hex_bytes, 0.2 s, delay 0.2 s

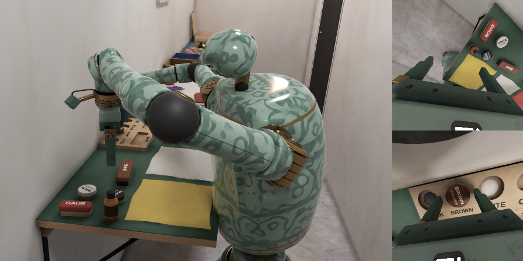R -301 628 1591, -24 97 2, 10 1 99, 75. L -189 413 892, 0 100 0, -23 0 97, 110. Base. Camera 674, 2 36 93, 100 -6 0

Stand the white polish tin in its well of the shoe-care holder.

8297576D3800800800524800800800800800800000800800800
